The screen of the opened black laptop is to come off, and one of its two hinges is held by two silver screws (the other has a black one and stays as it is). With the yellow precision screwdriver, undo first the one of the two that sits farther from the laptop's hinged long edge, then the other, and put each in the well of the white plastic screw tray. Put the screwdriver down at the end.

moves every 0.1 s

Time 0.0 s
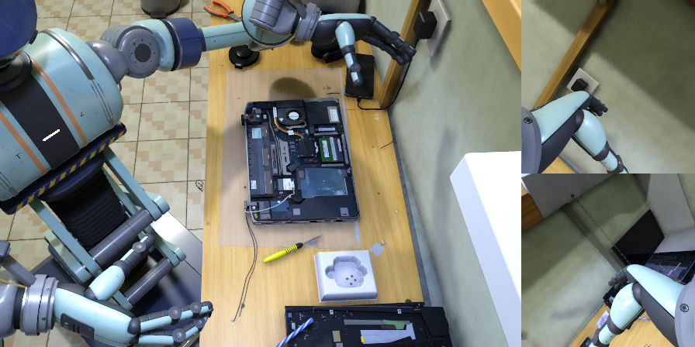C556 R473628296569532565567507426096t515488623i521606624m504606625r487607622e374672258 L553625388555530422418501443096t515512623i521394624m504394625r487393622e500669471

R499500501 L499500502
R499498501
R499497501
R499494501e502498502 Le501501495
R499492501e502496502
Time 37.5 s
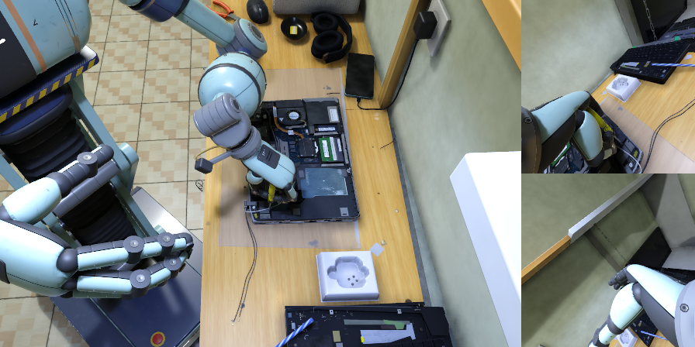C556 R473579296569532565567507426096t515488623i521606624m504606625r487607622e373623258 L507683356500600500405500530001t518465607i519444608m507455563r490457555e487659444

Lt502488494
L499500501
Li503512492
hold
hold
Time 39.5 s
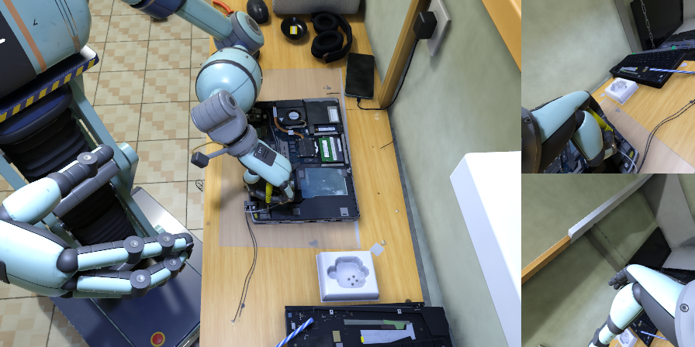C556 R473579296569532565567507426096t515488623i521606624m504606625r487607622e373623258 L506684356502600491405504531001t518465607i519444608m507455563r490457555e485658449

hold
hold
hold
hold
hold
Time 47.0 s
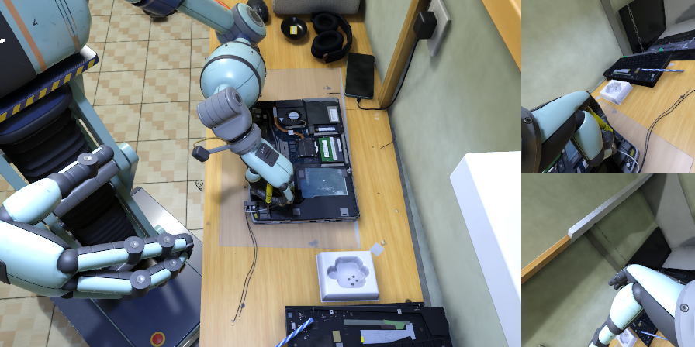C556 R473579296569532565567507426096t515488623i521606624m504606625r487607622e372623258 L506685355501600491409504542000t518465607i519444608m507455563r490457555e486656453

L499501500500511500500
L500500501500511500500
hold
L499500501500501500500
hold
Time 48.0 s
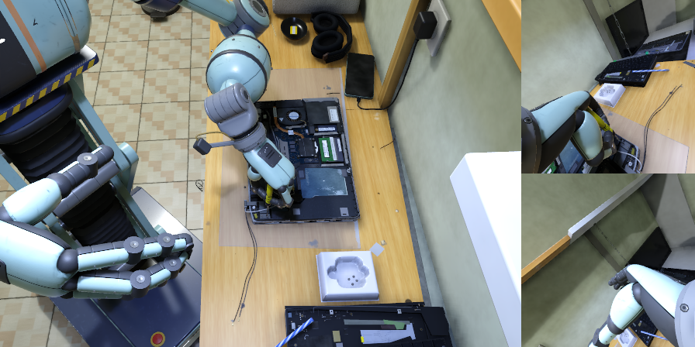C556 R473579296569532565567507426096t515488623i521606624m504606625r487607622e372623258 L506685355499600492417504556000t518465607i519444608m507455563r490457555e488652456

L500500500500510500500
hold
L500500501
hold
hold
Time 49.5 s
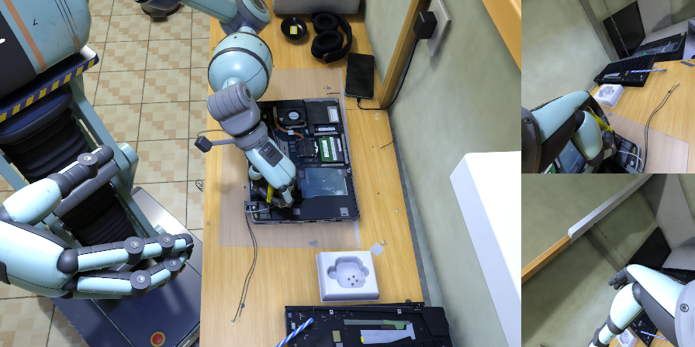C556 R473579296569532565567507426096t515488623i521606624m504606625r487607622e372623258 L506685355500600491418505557000t518465607i519444608m507455563r490457555e488651458

hold
hold
L499500502500496500500
L500500503500493500500
L500500502500495500500
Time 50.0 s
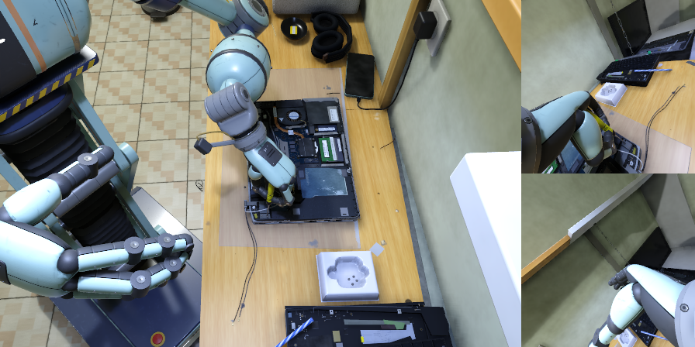C556 R473579296569532565567507426096t515488623i521606624m504606625r487607622e372623258 L506685356500600491415505553000t518465607i519444608m507455563r490457555e488652457

L499500502t501491495i502509494
hold
hold
hold
L499500501500497500500
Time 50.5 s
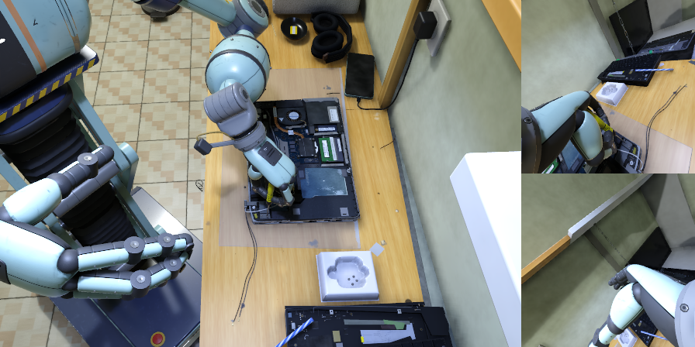C556 R473579296569532565567507426096t515488623i521606624m504606625r487607622e372623258 L506685356500600491415505552000t518465607i519444608m507455563r490457555e487653457

L499500501500493500500
L499500502500492500500
Li501510494
L499500501
hold
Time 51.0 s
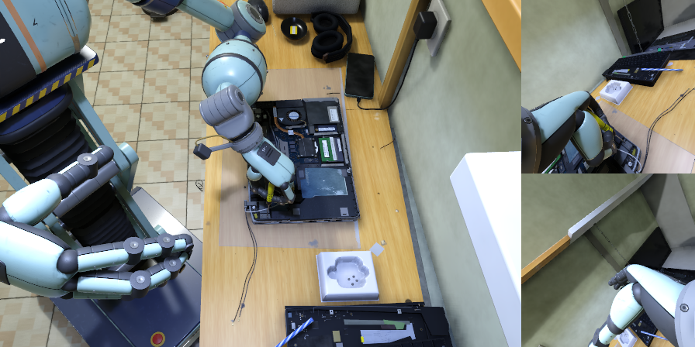C556 R473579296569532565567507426096t515488623i521606624m504606625r487607622e372623258 L506685356501600491410505544001t518465607i519444608m507455563r490457555e486655454

Lt501491496i502509495
hold
hold
L499500501500497500500
L499501501500491500500
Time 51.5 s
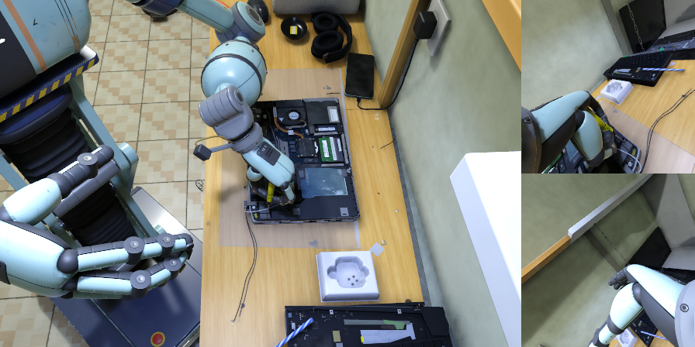C556 R473579296569532565567507426096t515488623i521606624m504606625r487607622e372623258 L506685356501600491409504540001t518465607i519444608m507455563r490457555e486656454

L499500501500491500500
Lt501490495i502510494
L499500501500499500500t501489495i502511493
hold
Lt501488494
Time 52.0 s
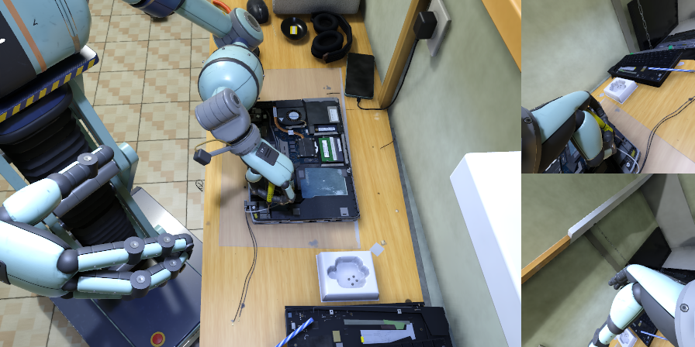C556 R473579296569532565567507426096t515488623i521606624m504606625r487607622e372623258 L506685356501600491406504535001t518465607i519444608m507455563r490457555e485658451

hold
Lt502488494
hold
hold
L499501501500496499500
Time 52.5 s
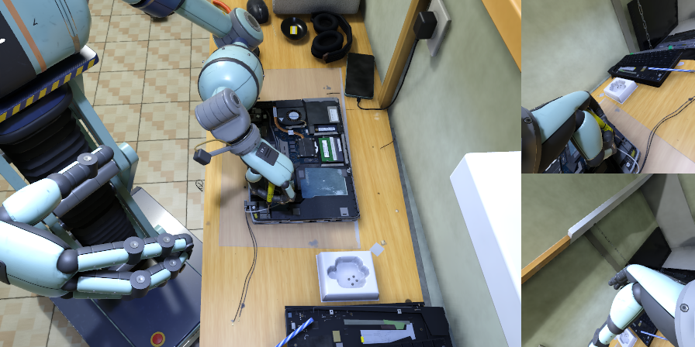C556 R473579296569532565567507426096t515488623i521606624m504606625r487607622e372623258 L506685356501600491406504534001t518465607i519444608m507455563r490457555e485658451

L499501501500490499500
L499500501500489500500i503512492
hold
L499501500500498500500
hold
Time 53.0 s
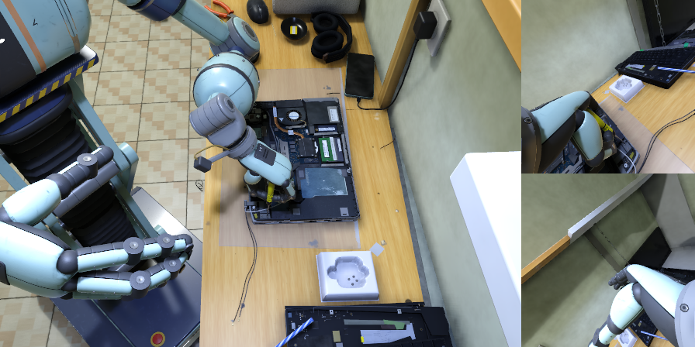C556 R473579296569532565567507426096t515488623i521606624m504606625r487607622e372623258 L506685356502600491403504523001t518465607i519444608m507455563r490457555e483661447

hold
L500500501
hold
hold
hold
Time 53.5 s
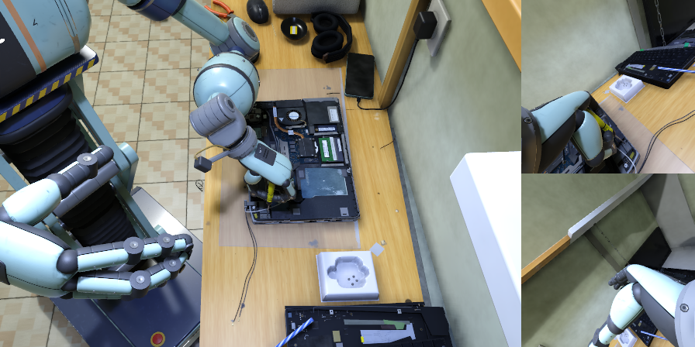C556 R473579296569532565567507426096t515488623i521606624m504606625r487607622e372623258 L506685356502600491403504523001t518465607i519444608m507455563r490457555e483661447

L499500501500497500500
L499500502500491500500
L499500502500491499500
hold
L499500501500499500500
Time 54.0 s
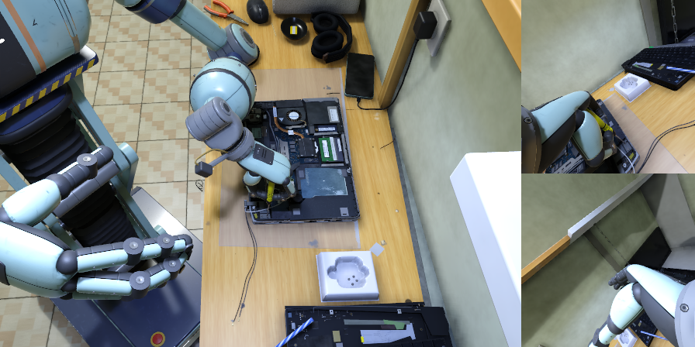C556 R473579296569532565567507426096t515488623i521606624m504606625r487607622e372623258 L506685357503600492401504513001t518465607i519444608m507455563r490457555e482663445

hold
hold
hold
hold
L499500500501497499500
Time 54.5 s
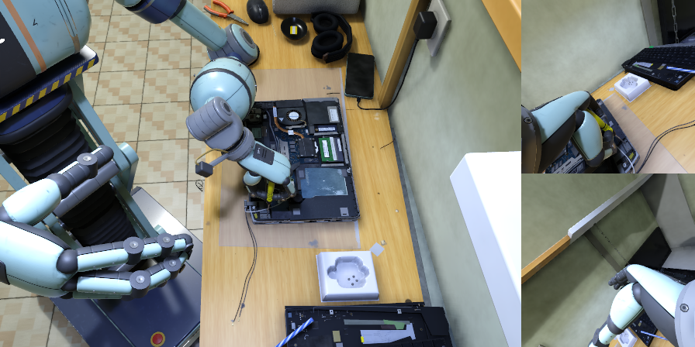C556 R473579296569532565567507426096t515488623i521606624m504606625r487607622e372623258 L506685357503600492401504512001t518465607i519444608m507455563r490457555e482663444

L499500501500491499500
L499501501500490500500
hold
hold
hold
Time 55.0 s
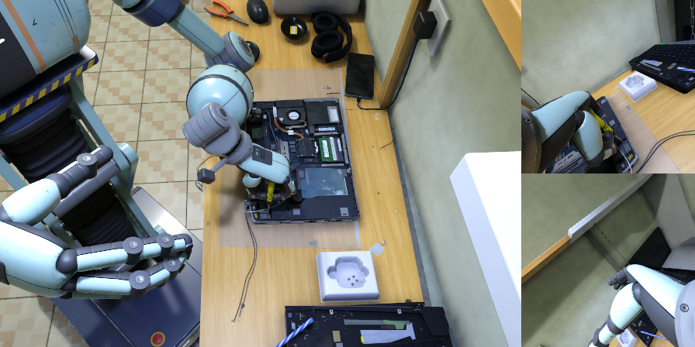C556 R473579296569532565567507426096t515488623i521606624m504606625r487607622e372623258 L506685357504600493400504502001t518465607i519444608m507455563r490457555e480665440

L500500501
hold
hold
L498500501500496499500
L498501501500490499500
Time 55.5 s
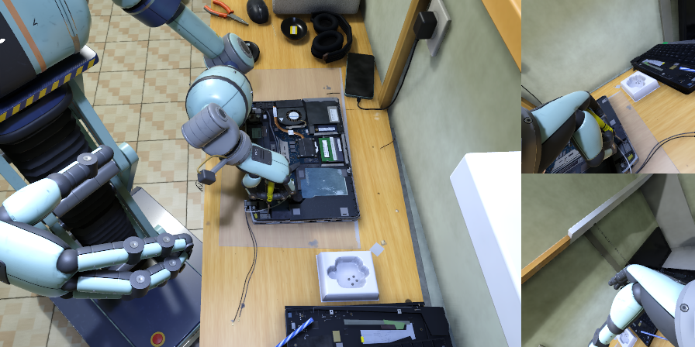C556 R473579296569532565567507426096t515488623i521606624m504606625r487607622e372623258 L506685357505600493400505498001t518465607i519444608m507455563r490457555e480666440

L499501501500489500500
hold
L499500501
hold
hold
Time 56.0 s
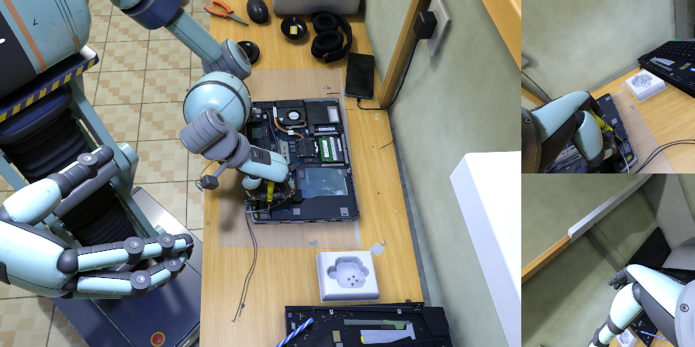C556 R473579296569532565567507426096t515488623i521606624m504606625r487607622e372623258 L506685357505600493401504490001t518465607i519444608m507455563r490457555e479667436

hold
hold
L499500500500502500500
L499500501500505500500
L499500501500508500500
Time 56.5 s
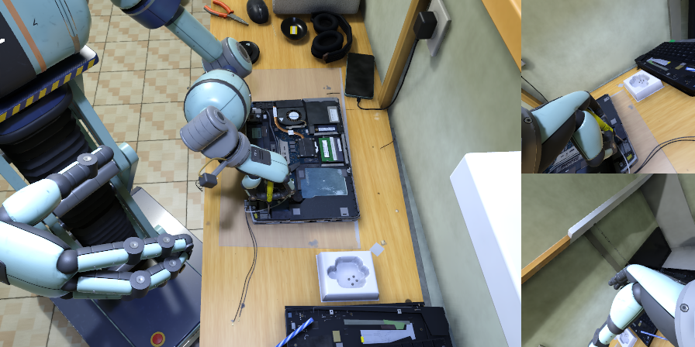C556 R473579296569532565567507426096t515488623i521606624m504606625r487607622e372623258 L506685357504600493400504495001t518465607i519444608m507455563r490457555e479667438

L499500500500509500500
L499500501500507500500
hold
hold
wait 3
L499498501
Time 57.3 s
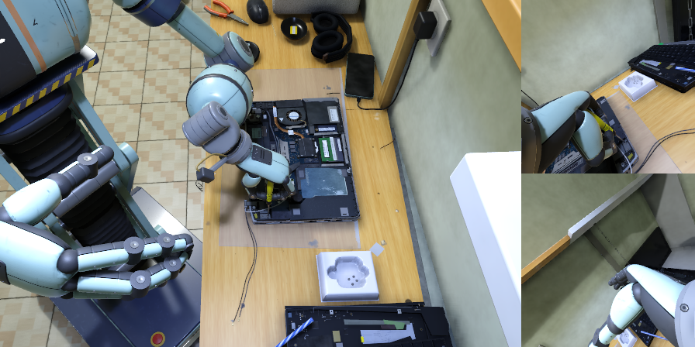C556 R473579296569532565567507426096t515488623i521606624m504606625r487607622e372623258 L506685357504600492400504503001t519465607i519444608m507455563r490457555e480665441

L499497501500501500500
L499496500500505499500
L499496500500509499500
L499498500501513499500
L499499500501517499500
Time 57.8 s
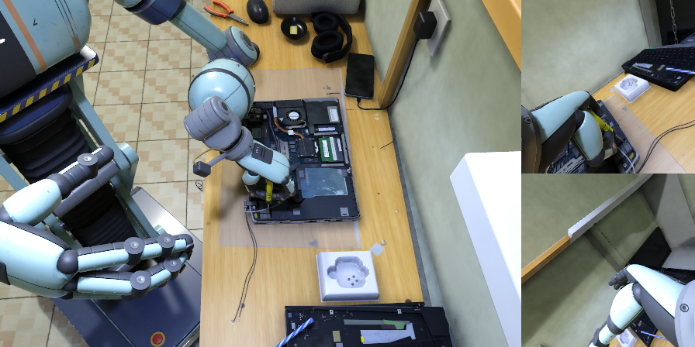C556 R473579296569532565567507426096t515488623i521606624m504606625r487607622e372623258 L506684356504600493401505516001t519465607i519444608m507455563r490457555e482663444

L499499500500518499500
L500499500500518499500
L500499500501518499500
L500500500501519500500
L500500500500519500500e512483510
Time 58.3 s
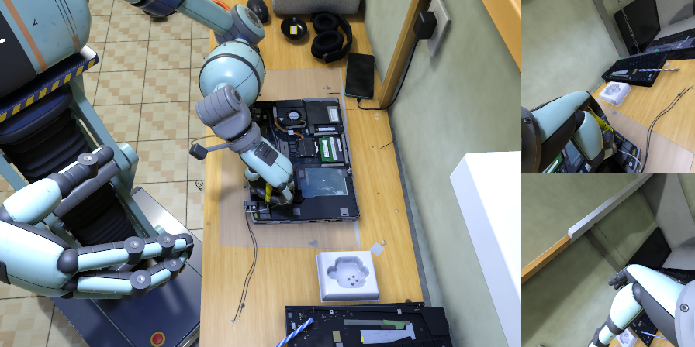C556 R473579296569532565567507426096t515488623i521606624m504606625r487607622e372623258 L506684356503600493413506550001t519465607i519444608m507455563r490457555e486656454

L499500500500518499500
L499500500500518499500
L500500500500518500500
L500499500500518499500
L499499500501518499500
